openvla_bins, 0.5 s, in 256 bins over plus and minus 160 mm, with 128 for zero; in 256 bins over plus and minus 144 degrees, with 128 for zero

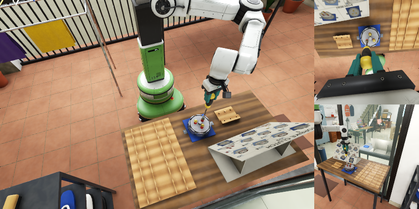R 250 -31 734, 8 56 82, -92 35 -15, 29. Base. Camera 884, -7 -56 -83

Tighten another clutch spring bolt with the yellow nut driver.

128 128 128 129 138 143 0 128 128 128
